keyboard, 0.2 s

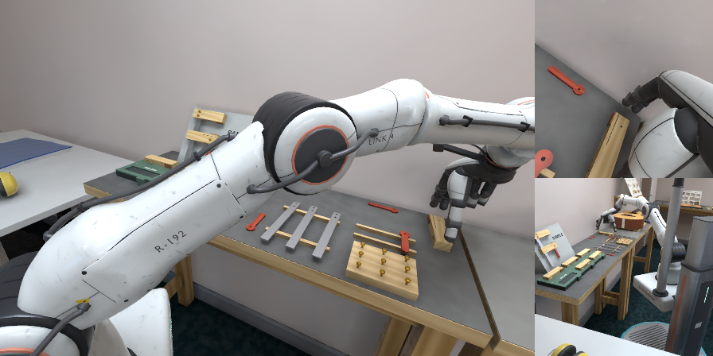R 467 335 547, -1 100 0, 41 1 91, 136, tips 21 -15 175, 34 148 177, 9 148 178, -14 57 94, -31 55 85. Base. Camera 392, 3 42 91, 100 -6 0

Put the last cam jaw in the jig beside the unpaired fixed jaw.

> d3 f1
